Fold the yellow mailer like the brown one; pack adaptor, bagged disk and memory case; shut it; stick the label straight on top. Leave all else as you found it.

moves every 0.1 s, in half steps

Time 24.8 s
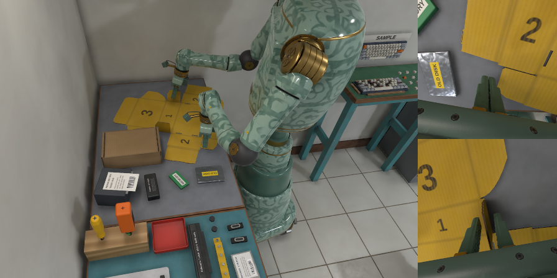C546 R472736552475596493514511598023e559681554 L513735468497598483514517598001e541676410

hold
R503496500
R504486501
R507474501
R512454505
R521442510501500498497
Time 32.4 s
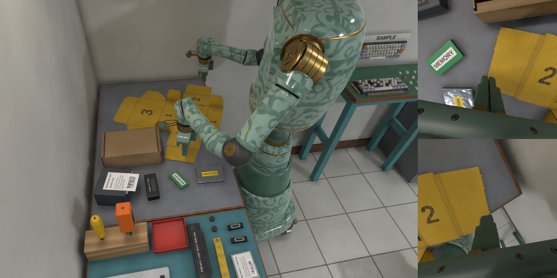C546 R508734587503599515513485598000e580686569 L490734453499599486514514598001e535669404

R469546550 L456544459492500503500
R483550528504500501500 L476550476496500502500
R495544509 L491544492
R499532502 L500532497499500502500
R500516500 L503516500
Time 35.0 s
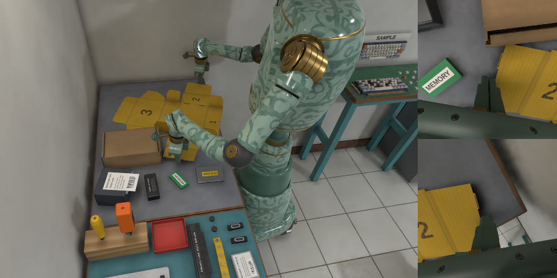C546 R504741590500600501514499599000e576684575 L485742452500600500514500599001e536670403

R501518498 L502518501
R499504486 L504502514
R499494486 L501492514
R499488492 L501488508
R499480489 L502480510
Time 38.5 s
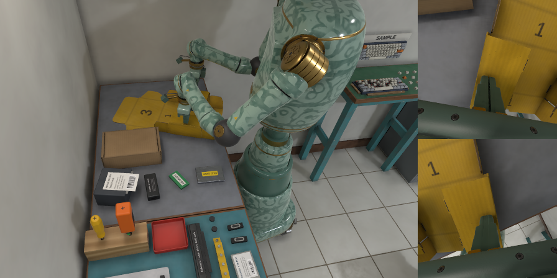C546 R498723547498600491514509599000e570685547 L492724495501599510514490598001e528671427

R497480482501502511500e518504500 L501480520502498513500
R503448505503504524500 L500448494505498525500
R511428512505504534500 L506428484505496534500
R519430509505500534500 L516432485505498534500
R523456507507486522500 L521458497503514524500
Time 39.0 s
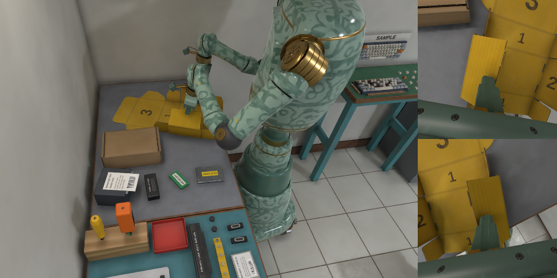C546 R500711545477597494513510599000e579687548 L493711496479597513514490598000e529672422

R522486506509472508500 L526488510498530511500
R521502503510466501500 L527500515493538505500
R523504501511464499500 L528502517492540503500
R523502501514464499500 L530502518495540503500
R524502500511464499500 L530502518495538503500
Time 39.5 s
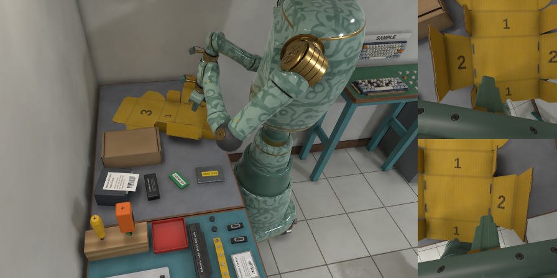C546 R505710546475597496484500599000e585688555 L501710499478596517546495589000e529672421

R524502500511464499500 L530502518495538503500
R523502501511464499500 L528502519495538503500
R523502501511464499500 L528504519495538503500
R523502501511464499500 L527506521495538503500
R524504500513464498500 L527508521495540503500
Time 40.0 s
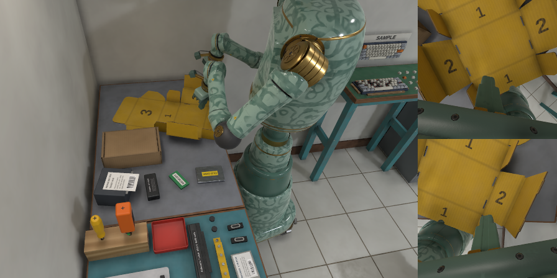C546 R512711546476597499453490587000e589687563 L508711504481596519574502568000e528671423

R523504501513464498500 L524510521493540502510
R521506500511464499500 L523510520495538503508
R520508499511464499510 L523512523495538503515
R523510498511464499508 L523514523495538503500
R521510500511464499517 L520514523495538503528
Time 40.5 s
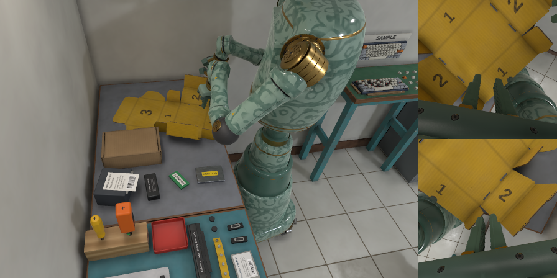C546 R517713546477597502427481565006e592686572 L514715510485597520593507537023e527671428

R518512500511464499500 L517516523495538503500
R517514499511464499527 L516518522495540503519
R515516498511464499500 L515522519495538503500
R514518496511464499518 L514526517495538503526
R513518498511464499500 L512534516496534502500
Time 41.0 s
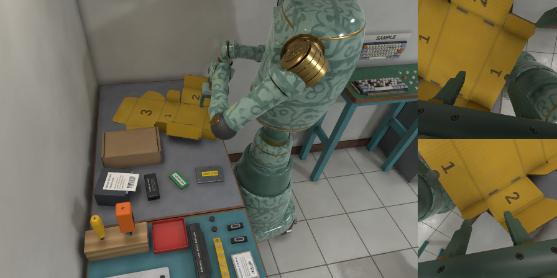C546 R522717546476597505409476535062e593683582 L518720516489597519599511502086e525670433

R510520498510466498532 L511542515496528502523
R510526498508472499500 L509552511499516502500
R511530496506480500500 L505556507
R510520498503490500500 L503536503500500500500
R504508498
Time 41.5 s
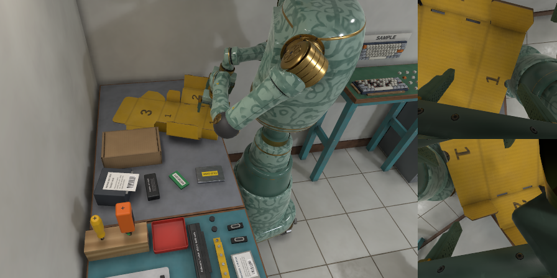C546 R524723546476597507404475513094e593680587 L520733519490598519599512488109e528672436

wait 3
R500498500
hold
R500498500
hold
hold
R498518499502500491500 L500520500499502492500
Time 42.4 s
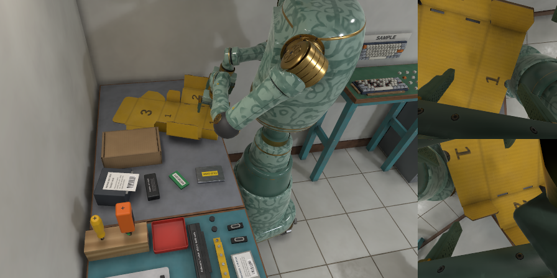C546 R524723546476597507404475513094e593680587 L520733518490598519599512488109e528672436

R497540497504502483500 L498540499498504485500
R494548498503502479500 L498548499497506482500
R496546499501502480500 L501544498499504483500
R497542500503502481500 L501534498499504486500
R498538499503502484500 L501526498498502490500
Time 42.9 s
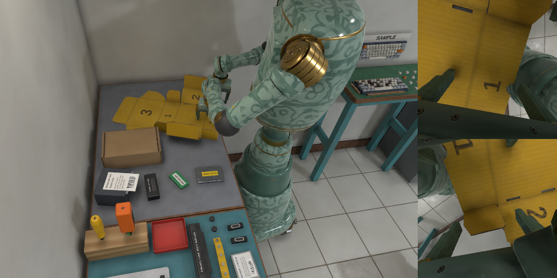C546 R523734545493599510401492514094e587683581 L520743518505598517599498484108e529672439

R496522499502502491500 L500518500500502494500
R489508501 L500522500
R486502504 L501524498
R486498504 L501526498
R485488505499500502500 L501526498
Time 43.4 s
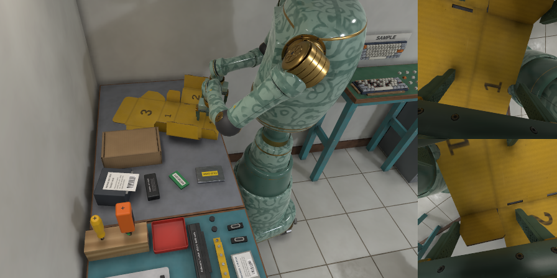C546 R522737545497599511401495515095e584683579 L520744518503598518599500484107e529673439

R482478505499500504495
R479472506498500506500
R473470506498500509495 L503524500498502487500
R468470506498500509500
R462470507498500509493
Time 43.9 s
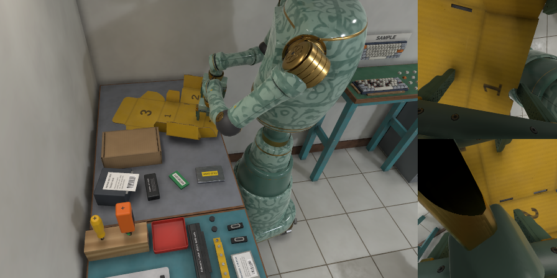C546 R518730545494599508401492514089e582683580 L520744518502598517599500485108e529673439

R458474509498500511500
R454480507498500511494
R451486508498500511500
R452492506497500513494
R452500506497500513500
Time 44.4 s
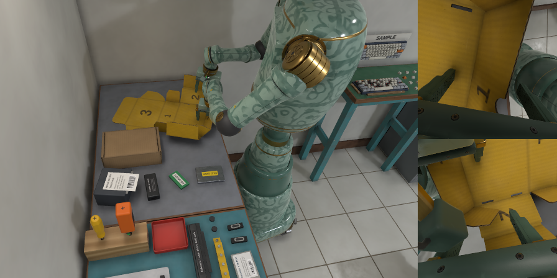C546 R509724546487599506402486514075e577682580 L519744518502598517599500485108e529673439

R454508507498500511496 L503522500
R457514507498500511500 L503510500497502492500
R462518507496500510500 L502498501495500496460
R476518506498502509500 L493496502494500500460
L486498504497500503460
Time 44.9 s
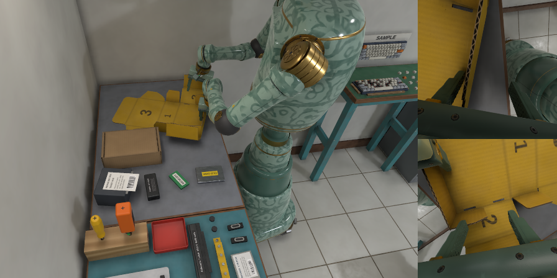C546 R499724548481598503403481515071e573681581 L519743519501599515599501485068e529673441

L479498503499500504460
L475498505500500500460
L478500504501500498468
R500510503 L483502504500500500500
R497490503 L490506502
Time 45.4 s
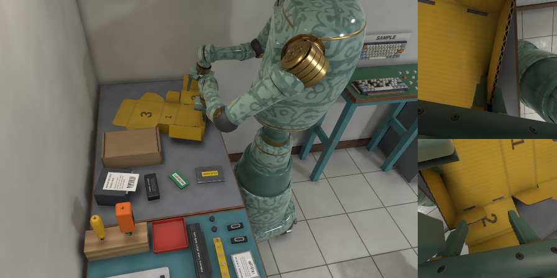C546 R500724547481598503403481515070e573681582 L514743519500599514599502486003e528671443

R489470504502500504507 L496510502
R461468508503500497500 L499516502
R432480515503500487511 L499520502
R412494519504500480500
R410502517506502478505
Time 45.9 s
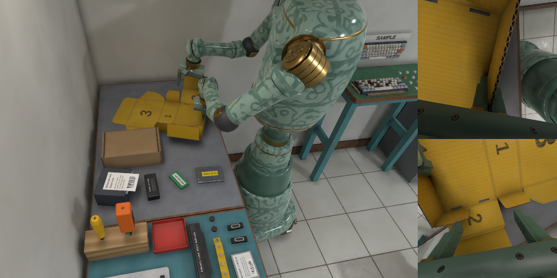C546 R488719550488599506402488515089e559677577 L513743519499599514599503486003e528671443

R420508515506502478500
R432514515504500480500
R453524512505500486500
R474530509502500491500
R490522505
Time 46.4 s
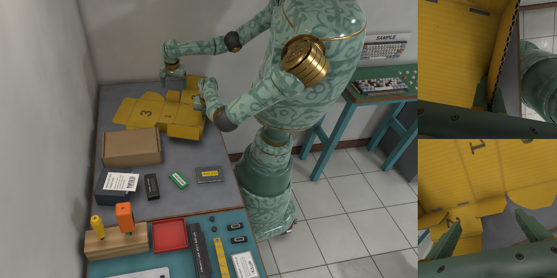C546 R473723553505599510401503516094e540667568 L513743519499599514599503486003e528671443

R496510502500500500500
hold
hold
hold
hold
R497502503
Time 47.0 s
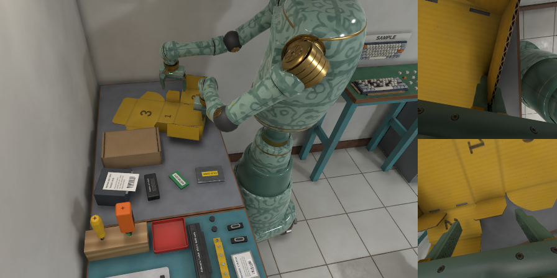C546 R473724553505599510401503516094e539667568 L513743519499599514599503486003e528671443

R496504505
hold
R497504503
hold
hold
R497530500500498500500
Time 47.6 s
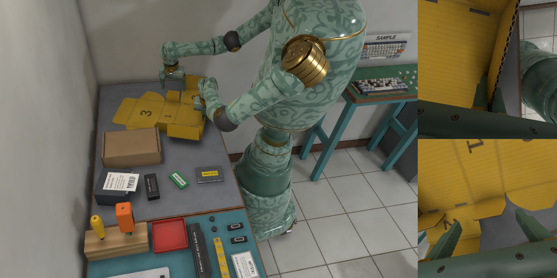C546 R472725553505599510401503516094e539667568 L513743519499599514599503486003e528671443

R497558497
R498564496500496500500
R500554497
R504532498
R508512499
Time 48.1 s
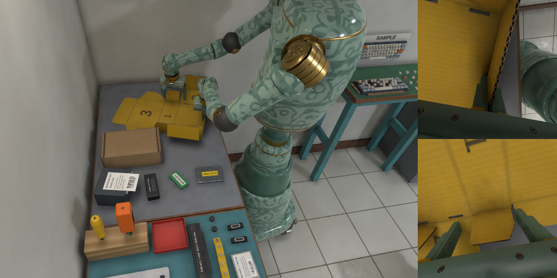C546 R473738552504599510401503513094e538667565 L513743519499599514599503486003e528671443

R510502501
R510500501
R511490499497500497500
R514480499497500495495
R518476500495500493500
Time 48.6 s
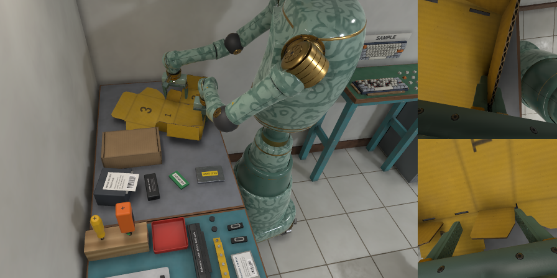C546 R475734551505600509401503513092e541669567 L513743519499599514599503486003e528671443

R521476500495500490494
R527476500495500490500
R534480495494502489493
R539484494495502488500
R542486494495500488493
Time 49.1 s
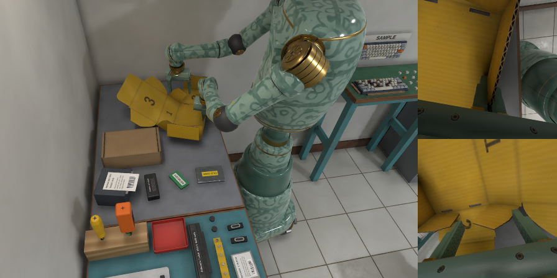C546 R481726550508600505401508514079e545671570 L513743519499599515599503486003e528671443

R545492494493500486500
R545500494493500486495
R543506493493500486500
R543512493492500485495
R545518494492500485500
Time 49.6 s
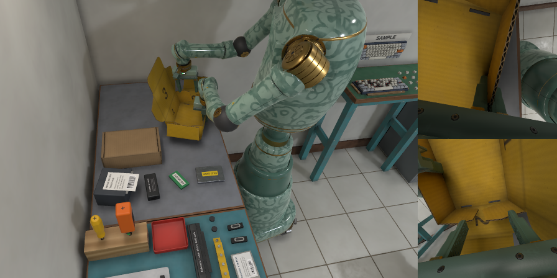C546 R491723549515599500402514514070e551674572 L513743519499599515599503486003e528671443

R540524497493500486500
R525522498
hold
hold
R509520502498494499504
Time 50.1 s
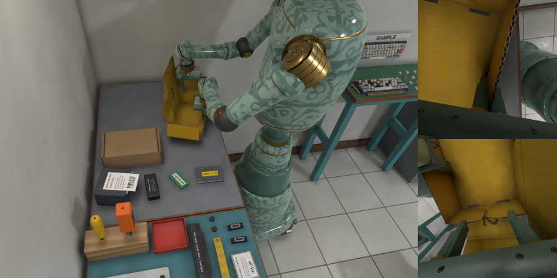C546 R495724548516599498402516514069e554676573 L513743519499599515599503486003e528671443

R513522503501490508500
R511528502501492520500
R507530501500496524500
R506526500500498516500e536514505
hold
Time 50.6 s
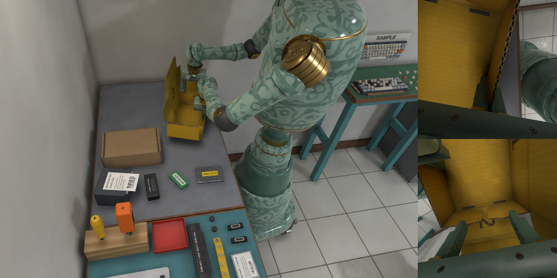C546 R496726548498600500400497509073e564679576 L513743519500599515599502486003e528671443

hold
hold
hold
L499514502500500500527
L499508502498498499500
L497498503
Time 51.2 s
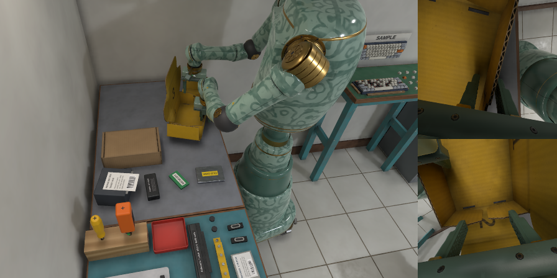C546 R496726548498600500400498509072e564680576 L514744519500599514599502487029e528671443

L496486502
R504522501 L498454496
L499422492
L496404489
L493404486500496500500
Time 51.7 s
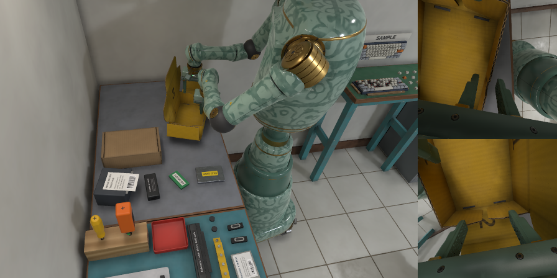C546 R496726548498600500400498509073e564680576 L513729518500599514599502487030e523668439

L489426480504484501500
L487448473507472501500
L484462470508464499500
L482466469510462501500
L479470466510464501500
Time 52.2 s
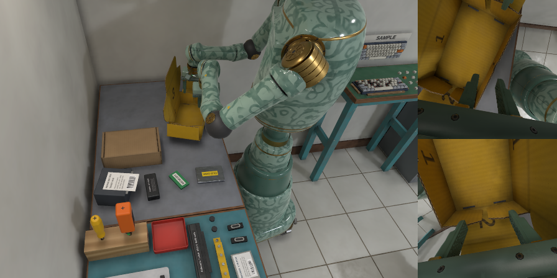C546 R496726548498600500400498509073e564680576 L510715511495598520599503512030e521665428

L479476463510464501500
L476480461510464501500
L477486459510464501503
L476490458510464501500
L476492458508462499506
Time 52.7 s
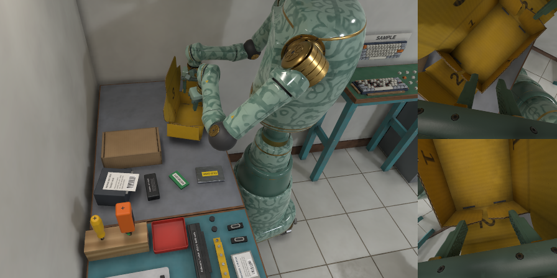C546 R496726548498600500400498509073e564680576 L505710500486595526590501544033e523665414

L473492458507462501500
L473494458509464502507
L473496458510464501500
L474496456510464501506
L473496458510464501500
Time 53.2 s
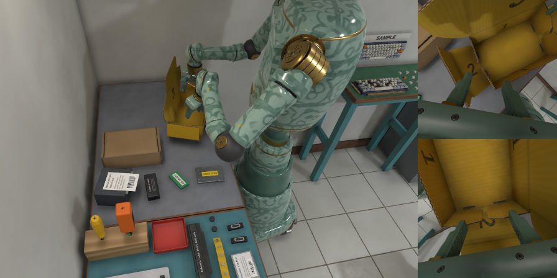C546 R496726548498600500400498509073e564680576 L498708488476593528570496572052e528664403

L475498459509464502507
L473498458509464502500
L473500458509464502506
L473500458510462501500
L473500458510462501507
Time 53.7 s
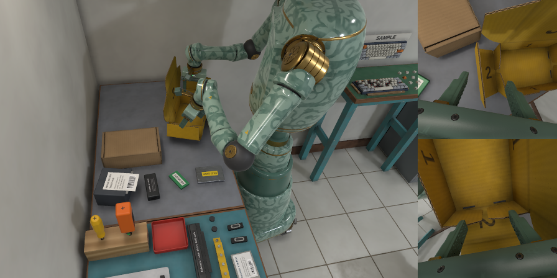C546 R496726548498600500400498509073e564680576 L491707477465590526542490590065e534663394

L473500458509464502500
L472500457509466502503
L468506451507470501500
L465520446507476501500
L473548461
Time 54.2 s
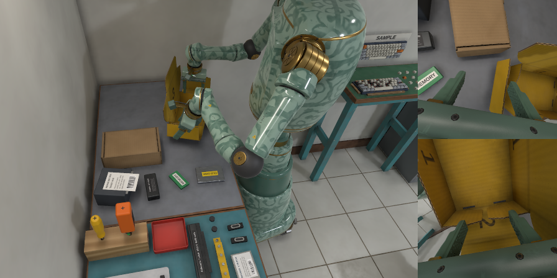C546 R496726548498600500400498509072e564680576 L484709464457588522514483597074e540662387

L483572483
L494572500e508516512
L499558504
L499532504
hold
